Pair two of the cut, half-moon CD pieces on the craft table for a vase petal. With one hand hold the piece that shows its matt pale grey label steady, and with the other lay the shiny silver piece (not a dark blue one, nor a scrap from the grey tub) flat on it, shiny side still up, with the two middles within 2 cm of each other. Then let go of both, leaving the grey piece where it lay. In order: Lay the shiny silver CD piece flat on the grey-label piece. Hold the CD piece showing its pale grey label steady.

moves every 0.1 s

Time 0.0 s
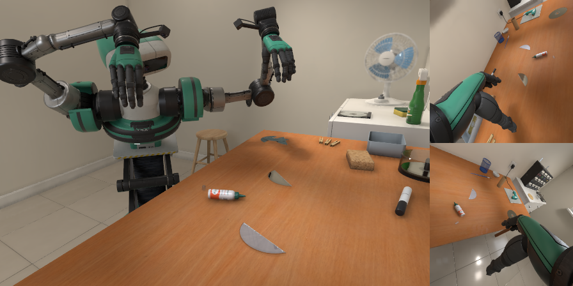C517 R451521418500600500524500403096t515488623i521606624m504606625r487607622l472604602e361496439 L546513466500600501477499597096t515512623i521394624m504394625r487393622l472396602e550533537

hold
R500504499e503511493 L500504499
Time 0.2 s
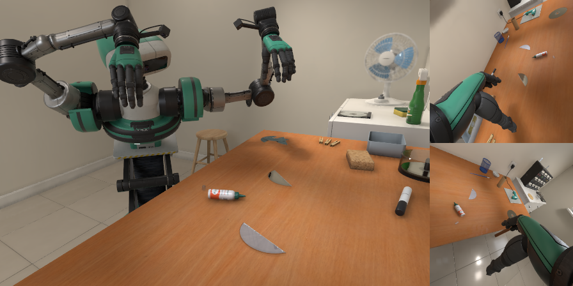C517 R451521417500600500524500403096t515488623i521606624m504606625r487607622l472604602e361496439 L546513466500600501477499597096t515512623i521394624m504394625r487393622l472396602e550533537

R500513498501500500500e508529484 L500512498501500500500e501512495
R501520498e511542478 L501518497e502520492
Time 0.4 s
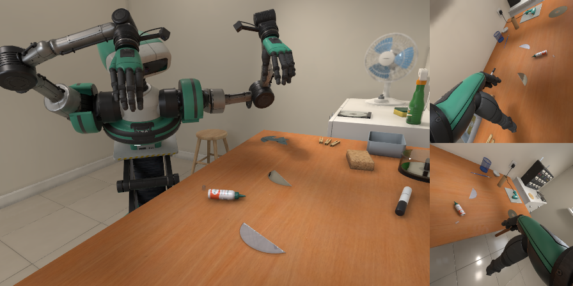C517 R451524417500600500524500403096t515488623i521606624m504606625r487607622l472604602e362501436 L546517466500600501477499597096t515512623i521394624m504394625r487393622l472396602e550535536

R500518498e512540481 L501517498e502520492
R500504502499500500500e509523489 L500505502499500500500
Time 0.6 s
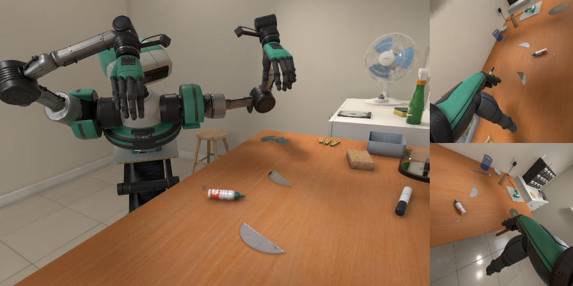C517 R451528416500600501524501403096t515488623i521606624m504606625r487607622l472604602e365509432 L547520464500600502477498597096t515512623i521394624m504394625r487393622l472396602e551540534

R498497504e506510495 L498498506
R499494504
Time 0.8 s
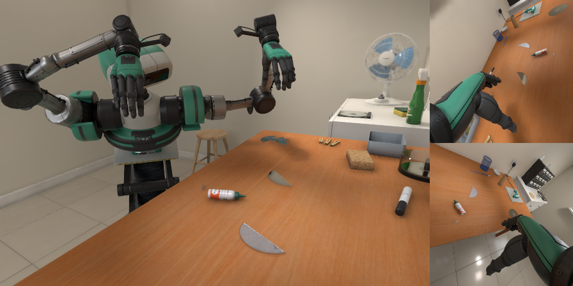C517 R451526417500600500524500403096t515488623i521606624m504606625r487607622l472604602e366512431 L546519466500600501477499597096t515512623i521394624m504394625r487393622l472396602e551541534

L499499502
hold
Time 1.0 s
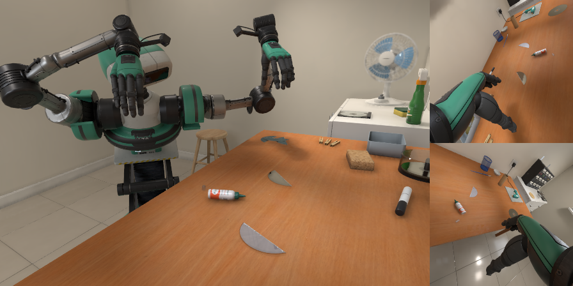C517 R450526418500600500524500403096t515488623i521606624m504606625r487607622l472604602e366512431 L546519466500600501477499597096t515512623i521394624m504394625r487393622l472396602e551541534

hold
R500500500 L500500500
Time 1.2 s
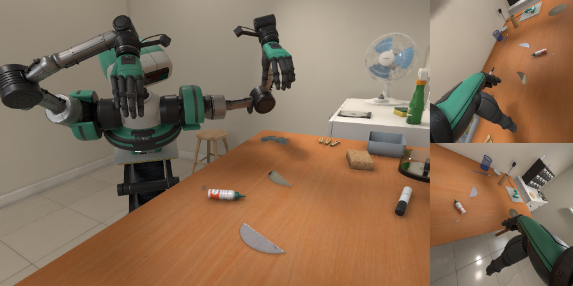C517 R451527417500600500524500403096t515488623i521606624m504606625r487607622l472604602e366512431 L546519466500600501477499597096t515512623i521394624m504394625r487393622l472396602e551540534

Li499500500m500510500r500504501
Li497500500m500534493r500524499l501512505
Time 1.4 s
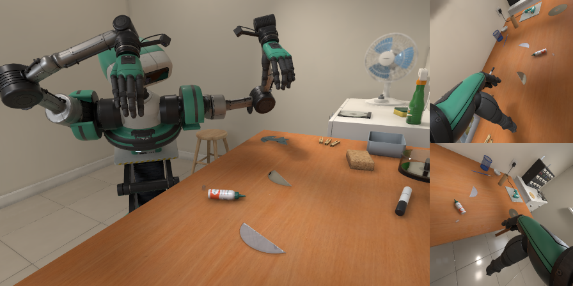C517 R451526418500600500524500403096t515488623i521606624m504606625r487607622l472604602e366512431 L546519466500600501477499597096t515512623i521394624m504400625r487396622l472396602e551541534

L500500500i495500500m501555471r501558481l505543504
Li495500500m502549457r502560455l507563481
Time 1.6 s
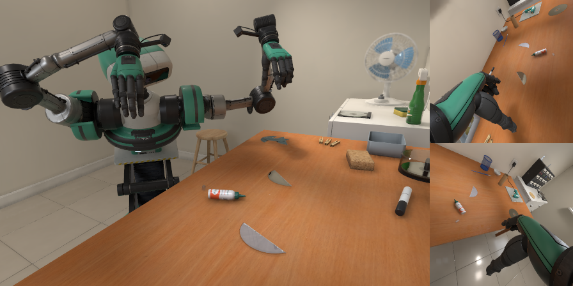C517 R451527418500600500524500403096t515488623i521606624m504606625r487607622l472604602e366512431 L546519466500600501477499597079t515512623i517395624m505440608r487437614l475424609e551541534

Lm502527461r502539451l505551456
Lm501508479l503523458
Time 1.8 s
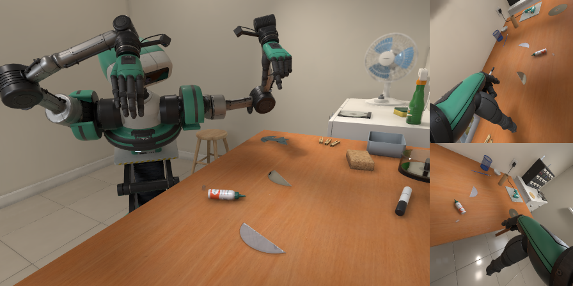C517 R451527418500600500524500403096t515488623i521606624m504606625r487607622l472604602e366512431 L546519466500600501477499597072t515512623i515395624m506455581r489460576l478463576e551541534

Lm500502493r501501488
Lm500501495l500498493
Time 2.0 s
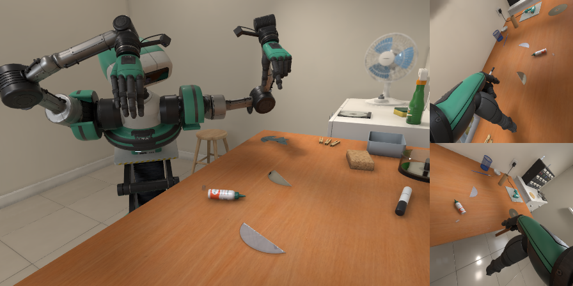C517 R451527418500600500524500403096t515488623i521606624m504606625r487607622l472604602e366512431 L546519466500600501477499597072t515512623i515395624m506456578r490461571l479462564e551541534

Lr501500498l500499496
L500500500r500499496l500499496
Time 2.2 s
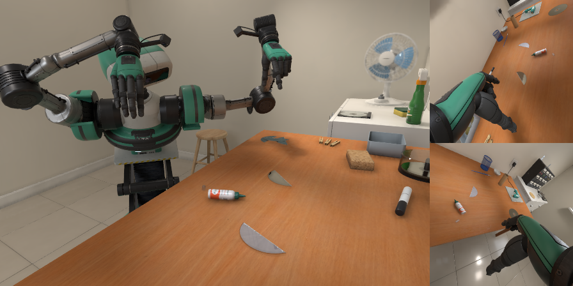C517 R451527418500600500524500403096t515488623i521606624m504606625r487607622l472604602e366512431 L546519466500600501477499597072t515512623i515395624m506457575r490460570l478461561e551541534

L500501499500499501500
L500503497500498501500
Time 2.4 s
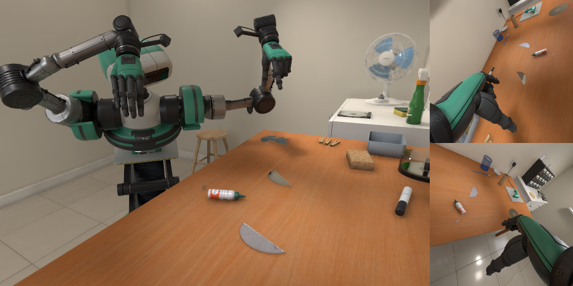C517 R451527418500600500524500403096t515488623i521606624m504606625r487607622l472604602e366512431 L546519465499600501476499597072t515512623i515395624m506457575r490460567l478461560e551541534

L501505495500496502500r500500499
L501506494501494503500
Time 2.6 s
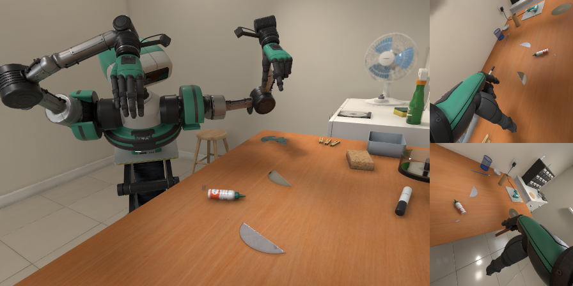C517 R451527418500600500524500403096t515488623i521606624m504606625r487607622l472604602e366512431 L546520464498600501473499596072t515512623i515395624m506457575r490460567l478461559e551541534

L501508492501493504500
Re500501500 L501510490501492504500e501503495
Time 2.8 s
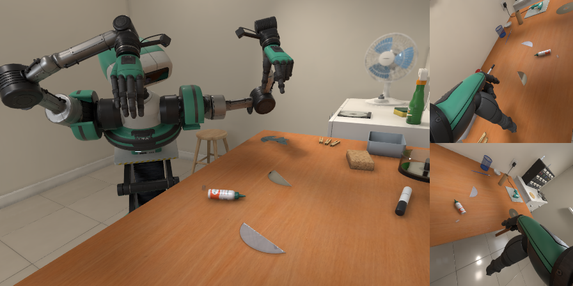C517 R451527418500600500524500403096t515488623i521606624m504606625r487607622l472604602e366512431 L546522463495600502468497595072t515512623i515395624m506457575r490460566l478461559e551541533

L501511488501490505500e500505494
L501512487501489505500e502504494
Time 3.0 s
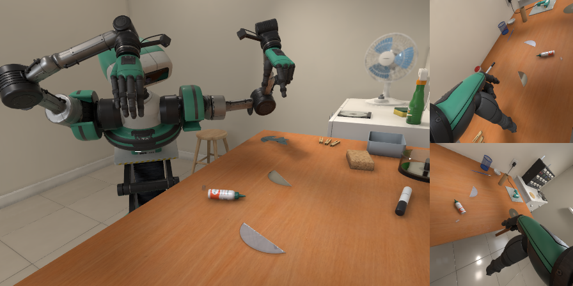C517 R451527417500600500524500403096t515488623i521606624m504606625r487607622l472604602e366512431 L547525460491600502462495592072t515512623i515395624m506457575r490460566l478461559e551542532

Re499499501 L500513486502488505500e501503493
L499515484502488505500e502505491
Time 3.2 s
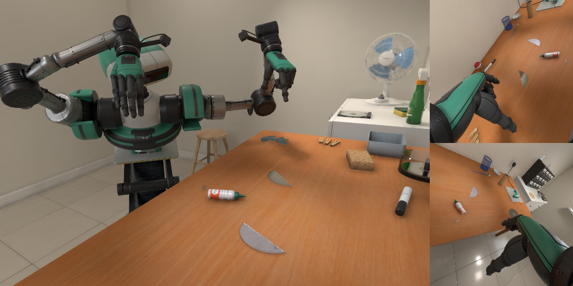C517 R451527418500600500524500403096t515488623i521606624m504606625r487607622l472604602e366512431 L546528457487599503454492589072t515512623i515395624m506457575r490460566l478461559e551543531

L499515482501487505500e502503491
L498516480501486504500e502502492
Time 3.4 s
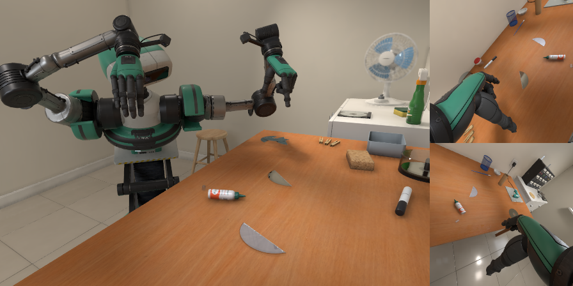C517 R451527417500600500524500403096t515488623i521606624m504606625r487607622l472604602e366511431 L546531454484599502447489584072t515512623i515395624m506457575r490460566l478461559e551543529

L497516480501486504500e502502490
L496515479501486503500e502500489
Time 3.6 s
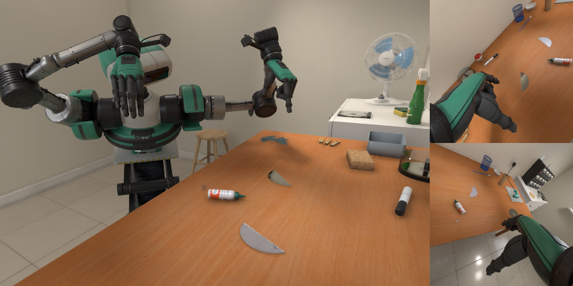C517 R451527418500600500524500403096t515488623i521606624m504606625r487607622l472604602e366512431 L545534450481598502439487578072t515512623i515395624m506457575r490460566l478461559e552544527

L496516479501485503500e502499490
L495516480500485502500e501498491
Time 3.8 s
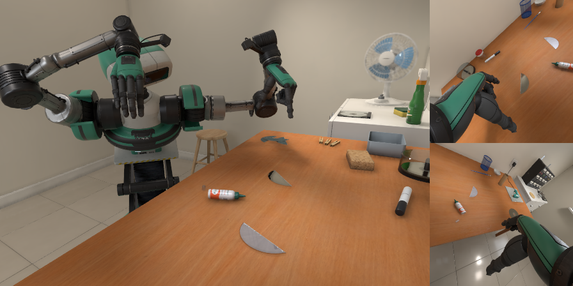C517 R451527418500600500524500403096t515488623i521606624m504606625r487607622l472604602e366512431 L545537445479598500431485571072t515512623i515395624m506457575r490460566l478461559e552544525

L495515480500485501500e501497490
L495514481500486500500e501495490
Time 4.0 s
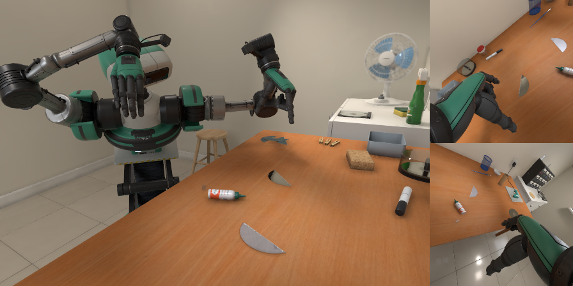C517 R451526418500600500524500403096t515488623i521606624m504606625r487607622l472604602e366512431 L543541441479598498425485564072t515512623i515395624m506457575r490460566l478461559e552543523

L496513482499486499500e501494493
L496513484499486498500e501494493
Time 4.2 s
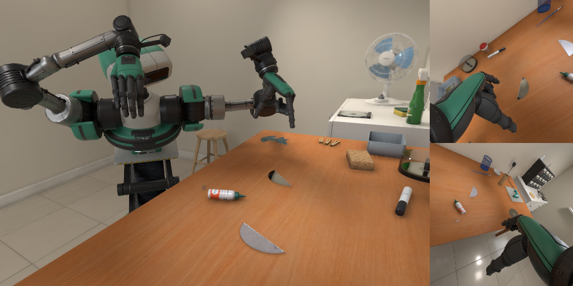C517 R451527418500600500524500403096t515488623i521606624m504606625r487607622l472604602e366512431 L543543438480598496419486556072t515512623i515395624m506457575r490460566l478461559e552542521

L497512485498486497500e500494492
L498510486498487497500e500493492
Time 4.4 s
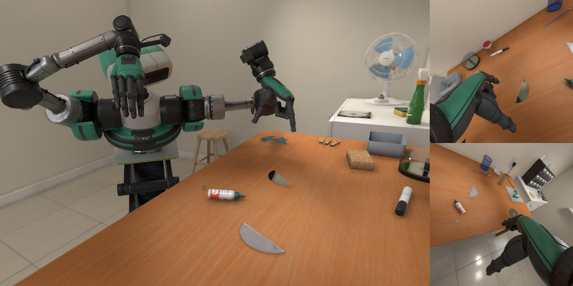C517 R451527417500600500524500403096t515488623i521606624m504606625r487607622l472604602e366512431 L542546434482598493413488548072t515512623i515395624m506457575r490460566l478461559e552541519

L499510488498488497500e500492493
L500508490498489497500e500492494
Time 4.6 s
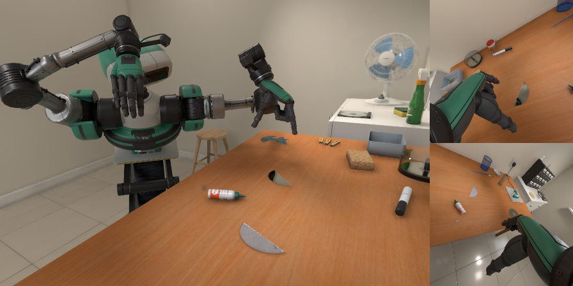C517 R451526418500600500524500403096t515488623i521606624m504606625r487607622l472604602e366512431 L542548432485598490409490541072t515512623i515395624m506457575r490460566l478461559e552539518

L501508492498489496500e500493496
Re499499501 L501506493497490496500e499493497
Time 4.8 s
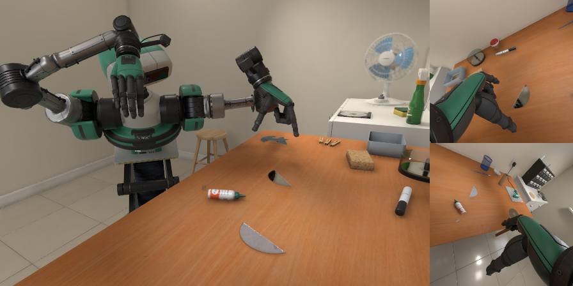C517 R451527417500600500524500403096t515488623i521606624m504606625r487607622l472604602e366512431 L543549430489599488406493534072t515512623i515395624m506457575r490460566l478461559e551538517

L502504494497492497500e498494498
Re501503499 L502504496498493497500e499495498
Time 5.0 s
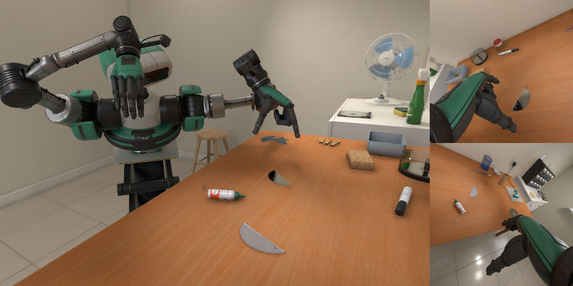C517 R451527418500600500524500403096t515488623i521606624m504606625r487607622l472604602e366511431 L543550429491599485404496529072t515512623i515395624m506457575r490460566l478461559e551537516

L502502496498494498500e499494499
L501502498499495498500e499495499
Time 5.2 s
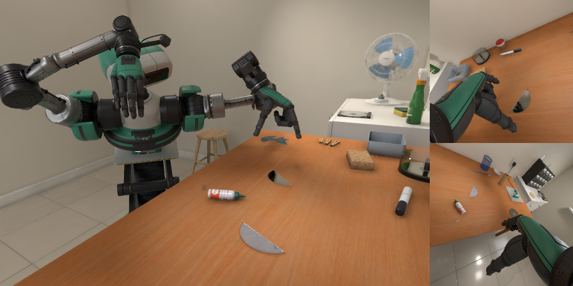C517 R451527417500600500524500403096t515488623i521606624m504606625r487607622l472604602e366512431 L544551428493598484403497525072t515512623i515395624m506457575r490460566l478461559e551536516

L502501499499497498500
hold
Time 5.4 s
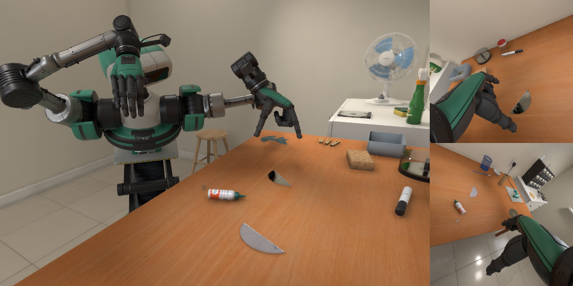C517 R451527418500600500524500403096t515488623i521606624m504606625r487607622l472604602e366512431 L544551428495598483403499523072t515512623i515395624m506457575r490460566l478461559e551535516

hold
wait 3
L500499500500499500500
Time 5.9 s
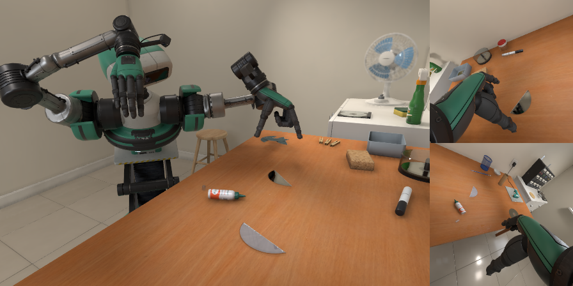C517 R451527418500600500524500403096t515488623i521606624m504606625r487607622l472604602e366512431 L544551428495598483403499524072t515512623i515395624m506457575r490460566l478461559e551535516

hold
hold
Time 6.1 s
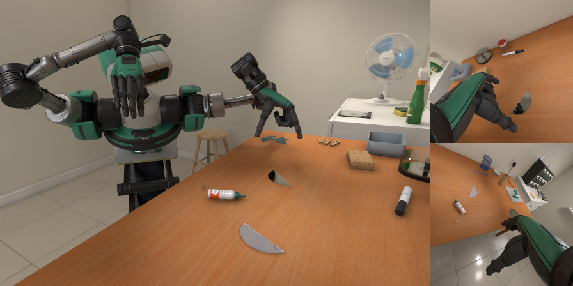C517 R451527418500600500524500403096t515488623i521606624m504606625r487607622l472604602e366512431 L544551428495599483403499523072t515512623i515395624m506457575r490460566l478461559e551535516

Rt504502501i500502499
Rt531521502i501510496m500507499r500502499
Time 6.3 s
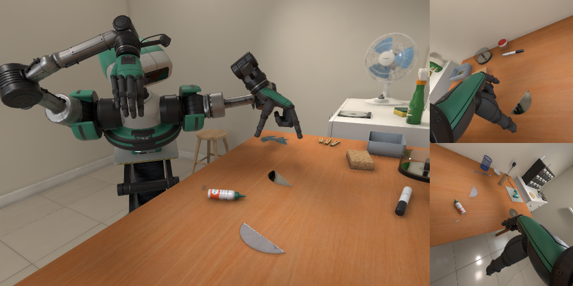C517 R451527418500600500524500403096t516488623i521606624m504606625r487607622l472604602e366512431 L544551428495599483403499523072t515512623i515395624m506457575r490460566l478461559e551535516

Rt555551491i503526485m500518496r499512496l498504498
Rt555578471i505533477m500532489r497520491l494509493
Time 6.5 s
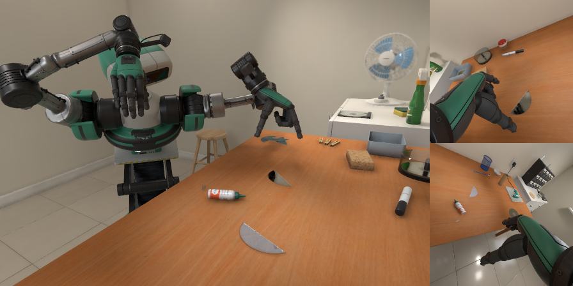C517 R451527418500600500524500403093t546507625i522615620m504614624r487610620l472605602e366512431 L544551428495599483403499523072t515512623i515395624m506457575r490460566l478461559e551535516

Rt521589454i505528477m500537480r496532480l490515487
Rt490569460i503518483m501524485r496525482l490516485
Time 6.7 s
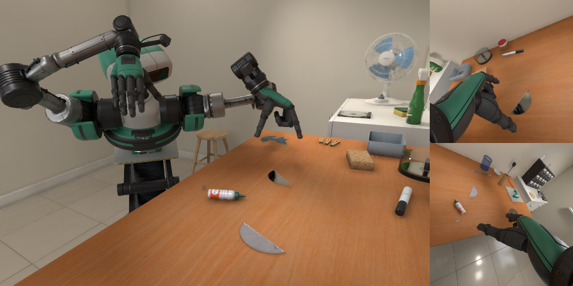C517 R451527418500600500524500403059t580563599i525635606m504639615r485628612l467611598e366512431 L544551428495599483403499523072t515512623i515395624m506457575r490460566l478461559e551535516

Ri501508491m501511491l493511488
Rt488512493i501503497m500504496r499501499l498503496
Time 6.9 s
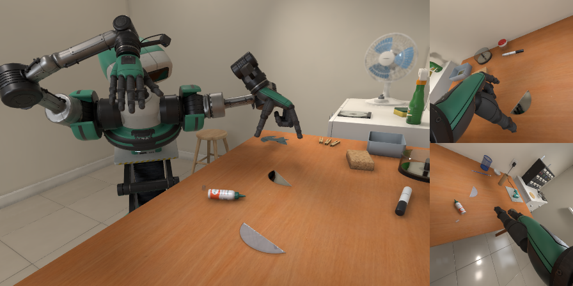C517 R451527418500600500524500403032t565598577i526642599m505649607r483642601l461621588e366512431 L544551428495598483403499523072t515512623i515395624m506457575r490460566l478461559e551535516

Rt492500504i501493507m500481513r500492507l499500500
Rt492491511i502483514m500431519r503450521l501484512
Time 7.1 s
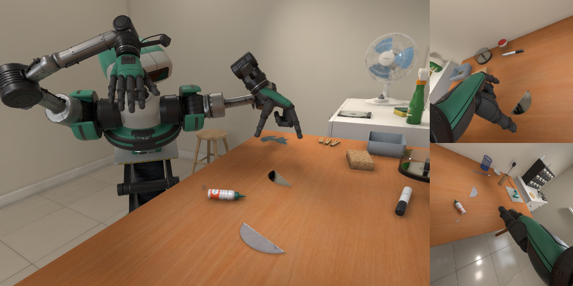C517 R451527418500600500524500403029t560600577i527640601m504647608r483639603l461621588e366512431 L544551428495598483403499523072t515512623i515395624m506457575r490460566l478461559e551535516

Rt485485516i502480516m501396486r506407498l509440514
Rt478483513i502478514m501415448r507409458l516418483
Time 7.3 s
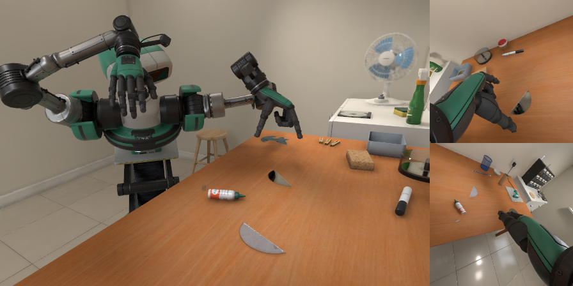C517 R451527418500600500524500403000t552592587i528627613m504581624r485590621l463600602e366512431 L544551428495598483403499523072t515512623i515395624m506457575r490460566l478461559e551535516

Rt480487507m501459441r505448440l515437454
Rt489493502i500490504r502486459l509475456
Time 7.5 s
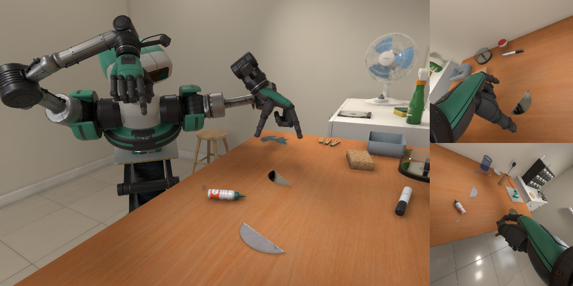C517 R451527418500600500524500403000t537583594i529615620m505540575r490538576l475538578e366512431 L544551428495598483403499523072t515512623i515395624m506457575r490460566l478461559e551535516

Rt495497500i499495502r500499486l504498480
Rt499497502m500500497r500500494l501501495
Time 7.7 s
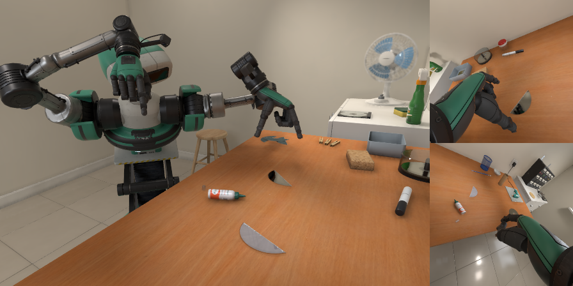C517 R451527418500600500524500403000t533580594i529611621m505540565r490537562l478537558e366512431 L544551428495598483403499523072t515512623i515395624m506457575r490460566l478461559e551535516

Rt500498501l500501496
R500502496499499500500t500498500r500500498l500501497 L500501499t500495502i500511502
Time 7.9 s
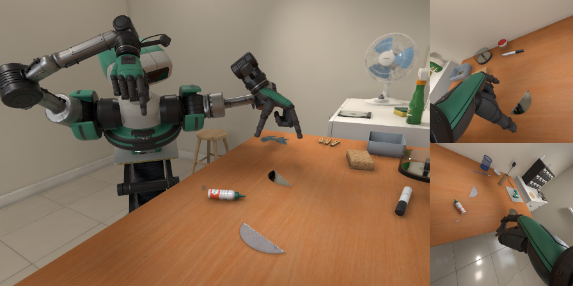C517 R451527418500600500524500403000t533579595i528610621m505540564r490537559l478537556e366512431 L544551428495598483403499523072t515512623i515395624m506457575r490460566l478461559e551535516

R499506489497497501500r500500499e492498502 L499503497500498500500t500489502i500517500
R499514480494495502500e489500501 L499505494500495500500t500489501i500516497
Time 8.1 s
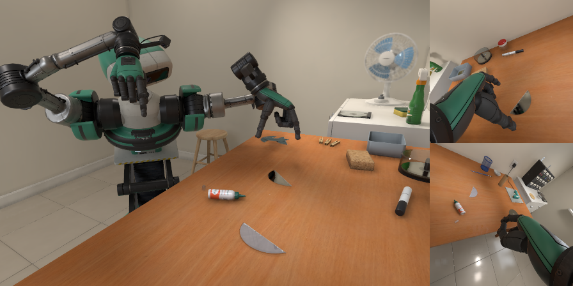C517 R451528416499600498525499403000t533578594i528610621m505540564r490537559l478537555e365512431 L544552427495598483402499522062t515507624i515405625m506457575r490460566l478461559e551535515

R498522473492492502500e486507498 L499508492500493500500t500489500i500512490
R499530469490490502500e485516494 L499510490500491500500t500491495i500505492
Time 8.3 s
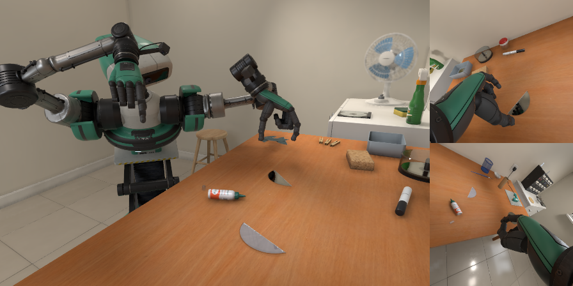C517 R450531410498600493530494405000t533578594i528610621m505540564r490537559l478537555e362512431 L544553426496598483402499517050t515500625i515414621m506457575r490460566l478461559e551534513

R498537468489489502500 L499515490500489500500t500490489i500503492
R498541470489489501500 L499517489500488500500t500490488i500501498
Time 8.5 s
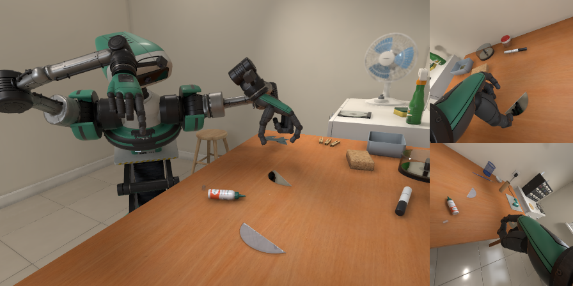C517 R450539403497599485537488408000t533578594i528610622m505540564r490537559l478537555e359517429 L544556424497599483400499510041t516493620i515417615m506457575r490460566l478461559e550534510

R498543472489489501500 L499518490500488500500t501488498i501509496m500500498r500500498l500500499
R498544475488489500500 L499518492500488500500t500501502i500502497m500500499r500500499l501500500
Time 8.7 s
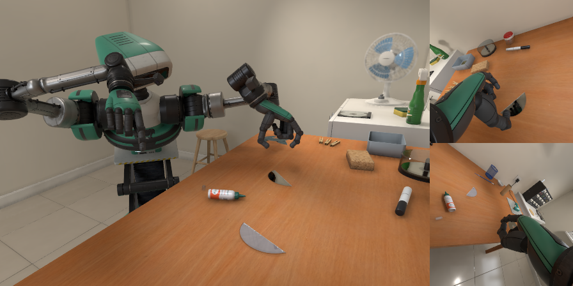C517 R450547397497598478544482412000t533578594i528610622m505540564r490537559l478537555e355522428 L544560422499599483400499501034t516487614i515419614m506457574r490460566l478461559e550534507

R498546478488489500500 L499518493500488500500t500500495
R498547481488489499500 L499518494500489500500t499495496i500503501l501500500e497500487
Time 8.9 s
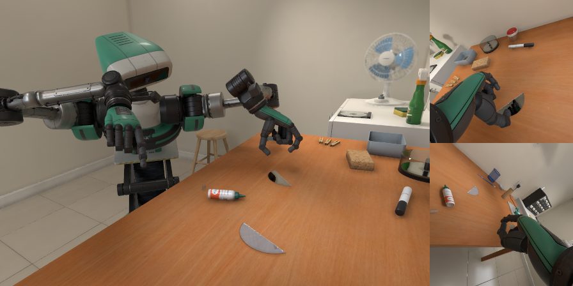C517 R449556392499595470551475418000t533578594i528610622m505540564r490537559l478537555e351527427 L544564420500599483400499493034t516487616i516421611m506457574r490460565l479461559e549534504

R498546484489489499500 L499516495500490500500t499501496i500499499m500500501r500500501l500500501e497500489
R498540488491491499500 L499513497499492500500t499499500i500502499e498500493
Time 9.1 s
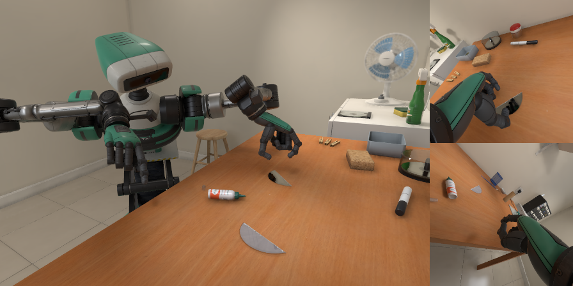C517 R449566388502593463557468424000t533578594i528610622m505540564r490537559l478537555e347533427 L544567419501599483401499486029t515484613i516423612m506457574r490460566l479461559e548534502

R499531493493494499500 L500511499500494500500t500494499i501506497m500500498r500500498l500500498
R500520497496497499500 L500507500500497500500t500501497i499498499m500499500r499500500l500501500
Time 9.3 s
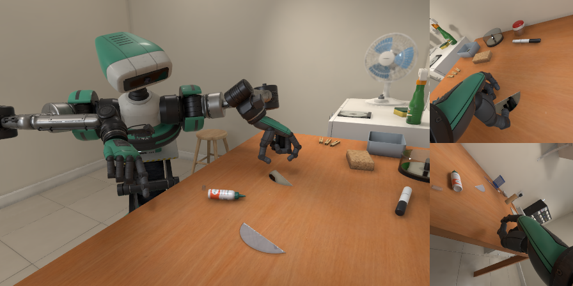C517 R449572386504591458561464429000t533578594i528610622m505540564r490537559l478537555e345536428 L543569419502598483402499481029t515484612i516424610m506457574r490460566l479461559e548534500

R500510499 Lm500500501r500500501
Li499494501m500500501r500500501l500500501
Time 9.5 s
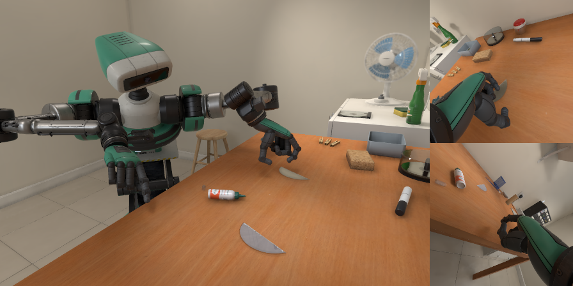C517 R449575386505590457561463430000t533578594i528610622m505540564r490537559l478537555e345538428 L544570419502599483402499480030t515484610i516422610m506456574r490460566l479461559e548535500

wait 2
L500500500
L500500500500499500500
